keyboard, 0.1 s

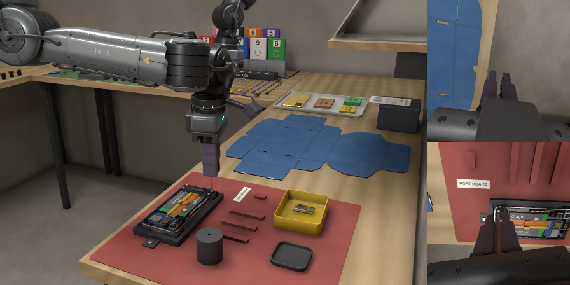R -13 350 735, 0 100 0, -23 0 -97, 12. L 20 299 1120, -8 99 -15, -90 0 44, 10. Base. Camera 426, -1 37 93, 100 2 0

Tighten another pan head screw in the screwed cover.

R> f1 x12
